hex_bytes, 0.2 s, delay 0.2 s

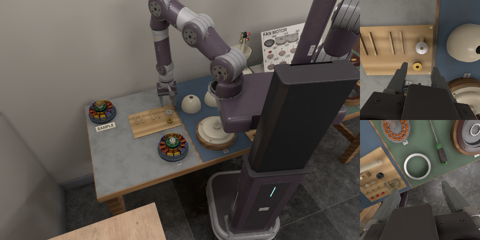R 661 720 954, 0 100 0, 100 0 8, 94. L -85 861 922, 0 100 0, 99 0 14, 54. Base. Camera 967, -2 73 68, 100 3 0

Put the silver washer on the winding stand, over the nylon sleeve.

8037FB7FF8008008000008247FC9047FC80080B6CF800800800
